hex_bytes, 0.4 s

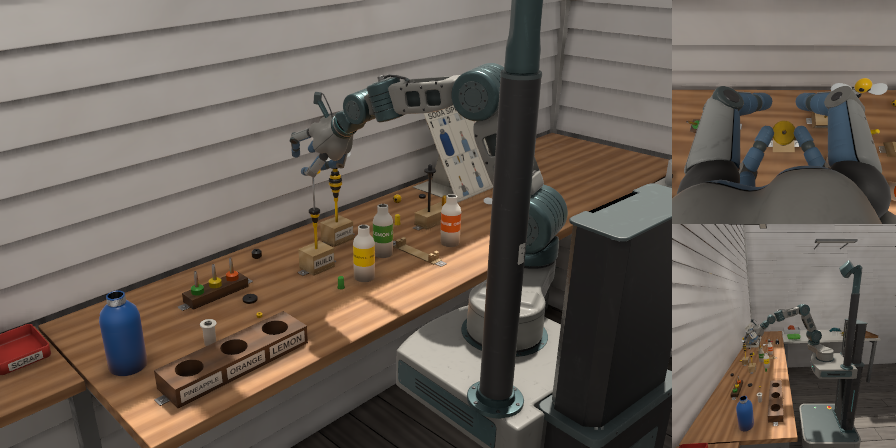R -81 560 1637, -50 65 57, 83 54 12, 50, tips 0 -34 158, 34 0 157, 0 35 157, -35 0 157. Base. Camera 859, -1 41 91, 100 3 0

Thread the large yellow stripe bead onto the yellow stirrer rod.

7BD842854800800800C7A800800800800800800800800800800800800800800800
